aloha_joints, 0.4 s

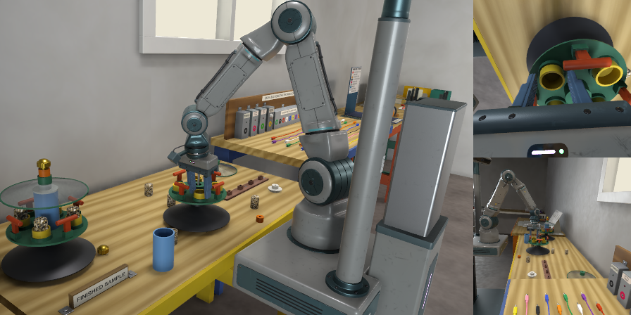R joints 14 18 32 129 -30 42 -52, 422 53 122, 1 -18 -98, 100 5 0, 46. Torso joints 460. Base. Camera -296 884 570, 56 -78 -29, -80 -60 7
[0.245, 0.314, 0.560, 2.256, -0.520, 0.727, -0.913, 0.42, 0.460, 0.000, 0.000, 0.000]

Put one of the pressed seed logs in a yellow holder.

[0.252, 0.299, 0.570, 2.250, -0.501, 0.744, -0.928, 0.46, 0.461, 0.000, 0.000, 0.000]
